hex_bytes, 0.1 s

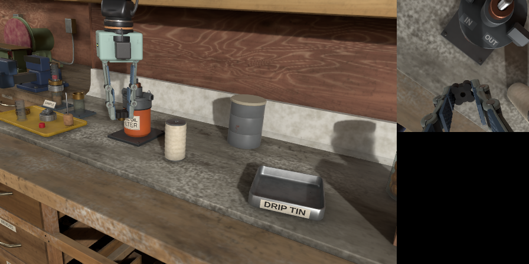R -175 232 754, 0 100 0, 92 0 40, 29. Base. Camera 342, 2 35 94, 100 -6 0

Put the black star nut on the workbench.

7F37F18F3800801721FFF800800800
